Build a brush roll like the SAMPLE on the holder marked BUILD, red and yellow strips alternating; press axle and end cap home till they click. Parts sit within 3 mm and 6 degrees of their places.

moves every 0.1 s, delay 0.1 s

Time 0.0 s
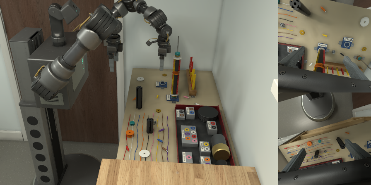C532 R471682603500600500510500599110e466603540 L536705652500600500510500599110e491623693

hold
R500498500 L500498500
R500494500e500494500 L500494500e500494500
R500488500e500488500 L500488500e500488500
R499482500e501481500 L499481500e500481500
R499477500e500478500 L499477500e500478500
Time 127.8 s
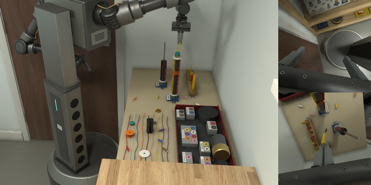C532 R563686690499600492401500517003e558598639 L410755705546589501452525416110e314705713

R470486512500538500500e494487506
R470492512500538500500e496490506
R474498510500535501500e498497505
R482504507500523501500
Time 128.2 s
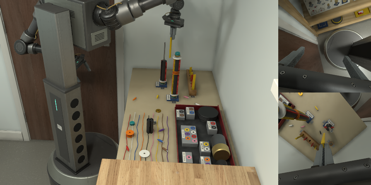C532 R551681695495600493426501567003e556592641 L410755705546589501452525416110e314705713

R491509503500511501500
R497510502
R498508501
R498505501
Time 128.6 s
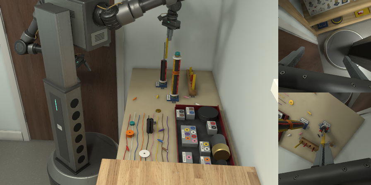C532 R548684696493600494433500574003e557595643 L410755705546589501452525416110e314705712

hold
R500501500
hold
hold
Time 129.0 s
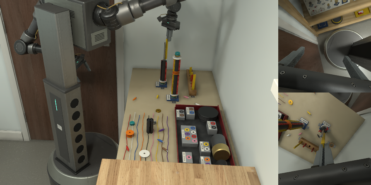C532 R548685696493600494433500574003e557595643 L410755705546589501452525416110e314705712

hold
R500502499
R500504498500501500500
R500506498
R500507499
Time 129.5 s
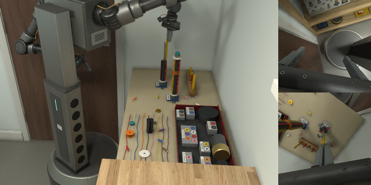C532 R548686696493600494433500575003e557595643 L410755705546589501452525416110e314705712

hold
hold
hold
hold
hold
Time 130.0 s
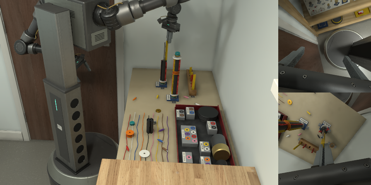C532 R548688696493600494434500575003e557597643 L410755705546589501452525416110e314705712

R500520500
R500540500
R500553500
R501552501501499500500e508538508
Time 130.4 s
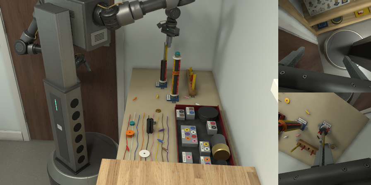C532 R548700696493600494434500575003e559604645 L410755705546589501452525416110e314705712

R500552500
R499549499
R499538500500500499500e504531504
R500523500e502524502
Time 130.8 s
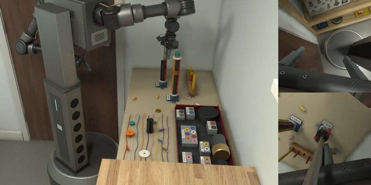C532 R548719696493600494433500574003e562619648 L410755705546589501452525416110e314705712

R500510500
hold
hold
R500501500
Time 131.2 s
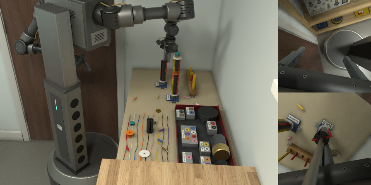C532 R548721696494600494433500574003e562622648 L410755705546589501452525416110e314705712

hold
R500501500500500500511
hold
hold
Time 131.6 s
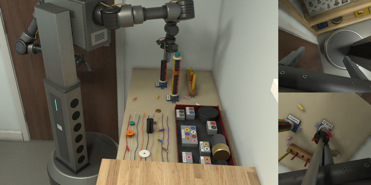C532 R548721696494600494433500574010e562622648 L410755705546589501452525416110e314705712

hold
R500491500
R501475501
R504467501500496500506
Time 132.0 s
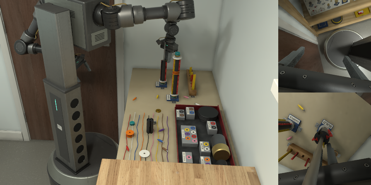C532 R548718696494600494433500574014e562620647 L410755705546589501452525416110e314705712

R508470499500490500500
R515482498500480501500
R523494497500470501500e499491499
R529502494500464500500e499494501
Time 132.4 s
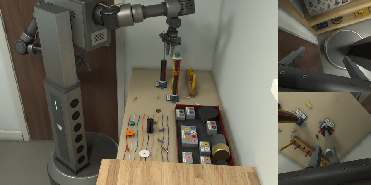C532 R554709695495600493417499555020e561614645 L410755705546589501452525416110e314705712

R530506492500461499500e499495501
R529507486500460499500
R529507478500460500500
R526507475500460500500
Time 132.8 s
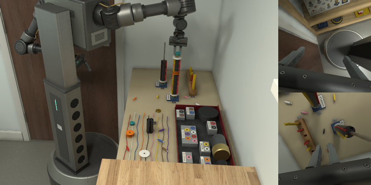C532 R564712691499600492401500511020e561613645 L410755705546589501452525416110e314705713

R521507478500460500500e502506481
R517506480500460499500e502507479
R515505481500460499500e502509477
R515505479500460499500e501508475
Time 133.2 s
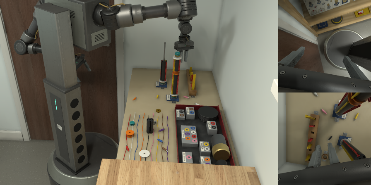C532 R573714682504600493412500452020e562615634 L410755705546589501452525416110e314705713

R516506477500460500500e500507474
R517506476500460500500e499509472
R517505476500460500500e498511470
R516506477500460499500e498514470 Le500500500
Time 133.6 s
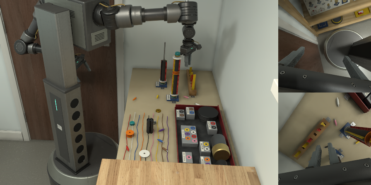C532 R580717672507600496451500413020e562619623 L410755705546589501452525416110e314706712

R515507479500460499500e497511474
R513512482500467500500e498510482
R509519487500479500500e499514489 Le500500501
R505519493500491500500e500514494
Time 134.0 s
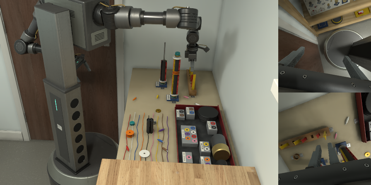C532 R585721665508600500492500400020e561624615 L410755705546589501452525416110e314705714

hold
hold
hold
R499500500
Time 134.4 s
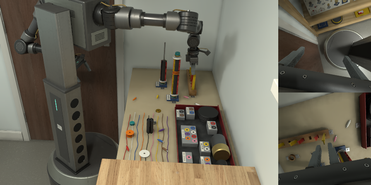C532 R585724664508600500495500400020e561626615 L410755705546589501452525416110e314705713

R500502500
R500510500
R500517500
R499516501
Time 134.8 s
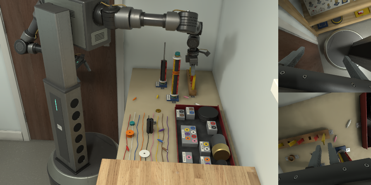C532 R585728664508600500495500400020e561628616 L410755705546589501452525416110e314705713

R500510501
hold
hold
hold
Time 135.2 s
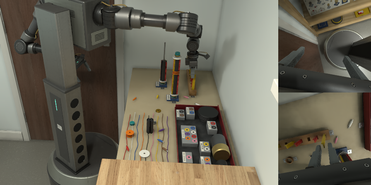C532 R585730665508600500495500400020e562629616 L410755705546589501452525416110e314705713

R499500500500500500480
hold
R500500500
hold
hold
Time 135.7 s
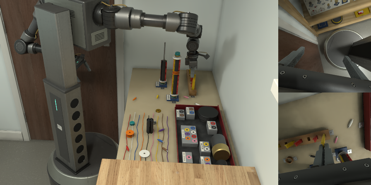C532 R585730665508600500495500400003e562629616 L410755705546589501452525416110e314705713

hold
R500494500
R500485500
R499476500
R499473500
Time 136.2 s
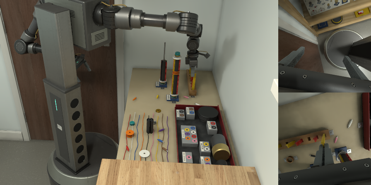C532 R585728665508600500495500400003e561628616 L410755705546589501452525416110e314705713

R499479500
R500489500
hold
hold
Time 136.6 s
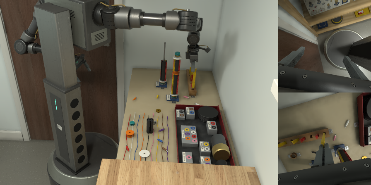C532 R585720665508600500495500400003e561625613 L410755705546589501452525416110e314705713

hold
R485489511500494500500
R470477522500488500500
R462470530500485499500e502484513
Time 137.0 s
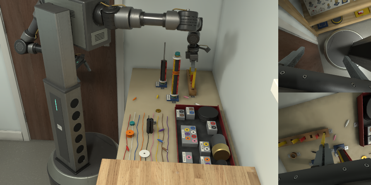C532 R582717667509600500500500400003e561623614 L410755705546589501452525416110e314705713

R462471531500485500500e502482519 Le500501497
R463472534500485500500
R464473538499485501500e502478533
R466476542500484501500e500474541
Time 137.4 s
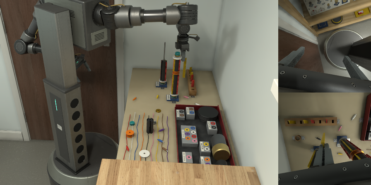C532 R568707678509600502518500402003e562618620 L410755705546589501452525416110e314705713

R468481544500484501500e498476545
R469486545500483500500
R469488545500483500500
R470492542500483500500
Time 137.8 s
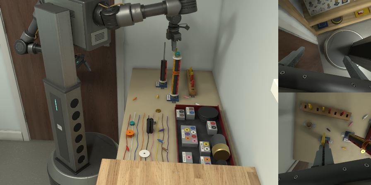C532 R554698697508600504542500409003e561608642 L410755705546589501452525416110e314705713

R469492541500482500500
R464492540500482500500
R457490539500482500500e485488546
R453491534500483501500e483488543
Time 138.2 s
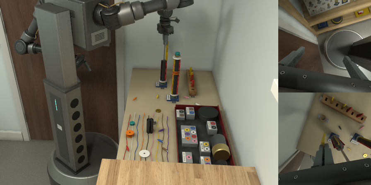C532 R540695713507600505563499422003e556604660 L410755705546589501452525416110e314705713

R453491528500484501500
R469495516500489500500
R488498505
hold
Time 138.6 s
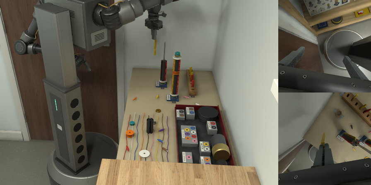C532 R525693723506600506576499435003e551601671 L410755705546589501452525416110e314705712

R501500499501500501500
hold
hold
B500500495
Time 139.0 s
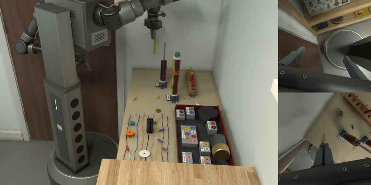C532 R525692723506600507576500435003e552602670 L410755705546589501452525416110e314705712

B500500481
R501500499 B500500464
R502500498 B500500456
B500500461
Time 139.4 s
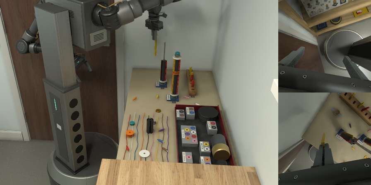C532 R529692714506600506572500430003e552602657 L413755705546589497446525419110e319705720

B500500477
B500500499
R498500503 B500500521
B500500538
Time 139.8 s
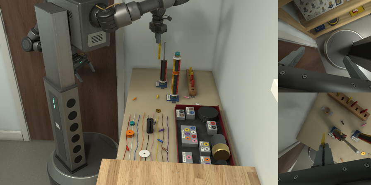C532 R532692708506600507568501427003e552602655 L415755704545589495443525422110e320705722

R499500502 B500500544
B500500538
B500500521
B498500501
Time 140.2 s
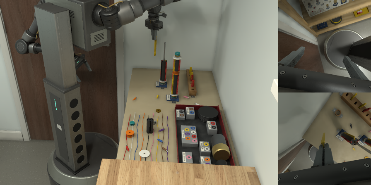C532 R525692723506600507576500435003e551602671 L410755705546589500452525416110e314705712

R502500498 B492500483
B485500467
R500499496 B479501453
B473501441
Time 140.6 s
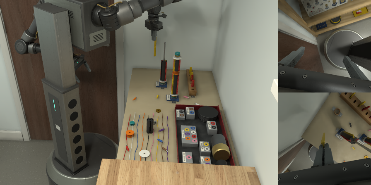C532 R526693713506600506572500431003e548602654 L410755702545589498447525419110e315705716

R499499497 B469502433
R499499498500501500500 L500500499 B467502428
B466502426
B467502429
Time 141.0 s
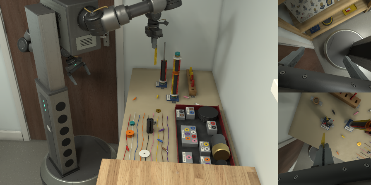C532 R524693677507600505556500417003e533602615 L408755690544589489432525431110e318706724

B469502432
B472502440
B477501451
R500500502 B483501465
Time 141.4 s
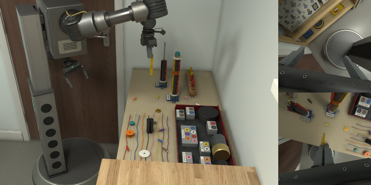C532 R516692645508600504539500408003e514602584 L405755681541589481420525446110e322706730

R501501503 B490501480
L501500502
R502501503499499500500
hold
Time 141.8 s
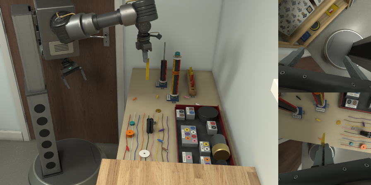C532 R512692638508600503534500406003e510602579 L403755678540589478417525450110e323705732

hold
hold
R508494517500496500500
R519490537500492500500
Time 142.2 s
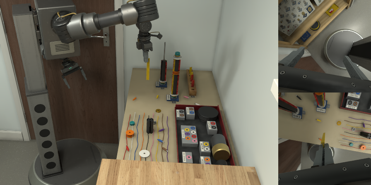C532 R513692638508600503535500407003e510601582 L403755678540589478417525450110e323705732

R525488550500489500500
R524488550500489500500
R524487548500489499500
R524486546501489499500
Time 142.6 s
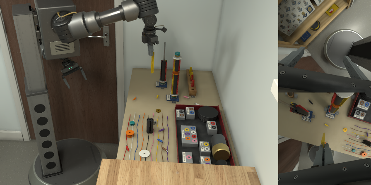C532 R521688655507600503547499412003e510600595 L403755679540589478417525450110e323705732

R524487546501489499500
R524487547500489500500
R523489546500489500500
R521491542500490499500
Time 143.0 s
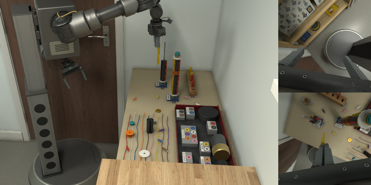C532 R531683676506600505561500421003e504599620 L403755678540589478417525450110e323705732

R514499527501494499500
R507507512
R503510502
R502508500
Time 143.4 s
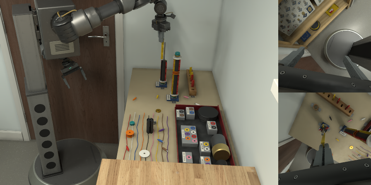C532 R536682685506600505567500426003e501601628 L403755679540589478417525450110e323705732

R501505501500500500500
hold
hold
hold
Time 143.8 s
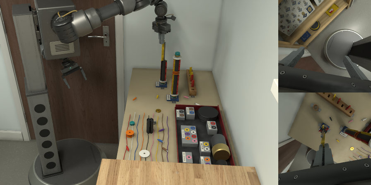C532 R536685686507600506567500426003e501603629 L403755679540589478417525450110e323705732

R500500499
hold
hold
R500502500
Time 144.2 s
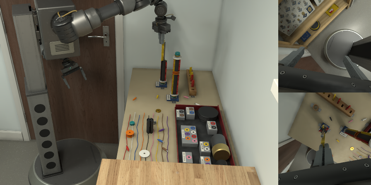C532 R536685686507600506567500426003e501603629 L403755678540589478417525450110e323705732

R500505499
R501507499500501500500
R501507499
R500506500
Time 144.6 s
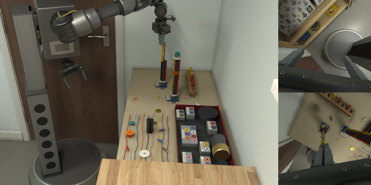C532 R536686685507600506567500426003e501604629 L403755678540589478417525450110e323705732

hold
hold
hold
hold
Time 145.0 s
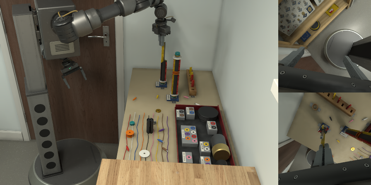C532 R536688686507600506566500425003e501605629 L403755678540589478417525450110e323705732

R500519500
R500540500
R500553499
R501552499500499500500
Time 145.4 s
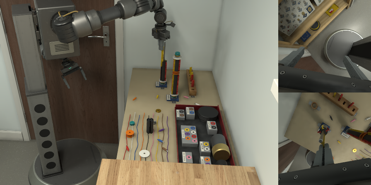C532 R536700686506600506566500425003e503613630 L403755678540589478417525450110e323705732

R500552499
R500548500
R499536500
R500522499
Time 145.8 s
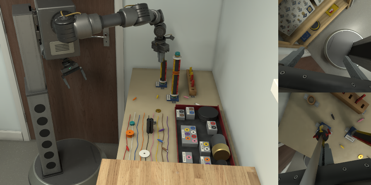C532 R536719685506600506567500426003e503626632 L403755678540589478417525450110e323705732

R500510499
R500503499
hold
hold
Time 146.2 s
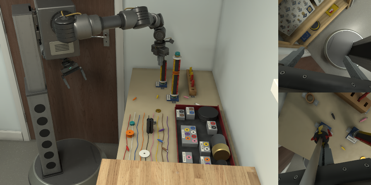C532 R536721685507600506567500426003e503627632 L403755678540589478417525450110e323705732

hold
R500501500500500500511
hold
hold
hold
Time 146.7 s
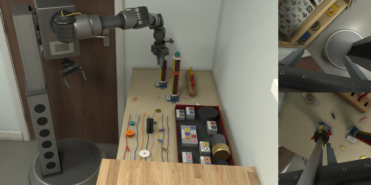C532 R536722685507600506567500426014e503628632 L403755678540589478417525450110e323705732

R500490500
R500474499e500478497
R498467494500500500540
R494474484500500499540
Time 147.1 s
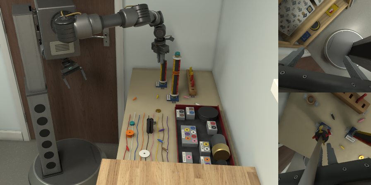C532 R536714685507600506567500426028e504621630 L403755678540589478417525450110e323705732

R490489471501499498529
R486503458503499498500
R483513449504499497500
R481517445504499497500
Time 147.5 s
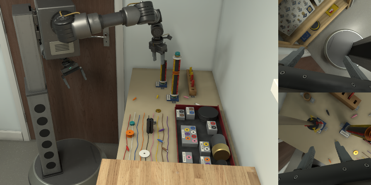C532 R531713670511599509568499426057e511617610 L403755678540589478417525450110e323705732

R480517446504499497500
R480516447503499497500
R480517447503499497500e502507444
R481517448503499497500e499509447
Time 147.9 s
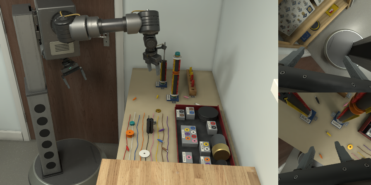C532 R524720648515598514569500427057e514620586 L403755678540589478417525450110e323705732

R482517447503499497500e495510443
R482517447503499497500e491512441
R481517446504499497500e486520435
R481516447504499497500e478527431
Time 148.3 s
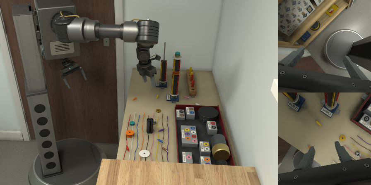C532 R516727627519596519570500428057e511625563 L403755678540589478417525450110e323706731

R481517446503499497500e474526430
R482516447503499496500e468520434
R481517447503499496500e459521434
R481517447503499497500e450522431
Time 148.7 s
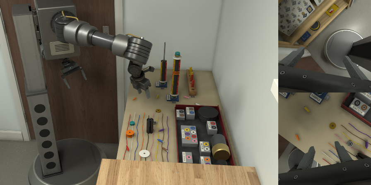C532 R509733606524594524571500429057e498635536 L403755678540589478417525450110e323705732

R481516446504499497500e444514435
R482516446504498496500
R481516447504498496500
R481516447503499496500
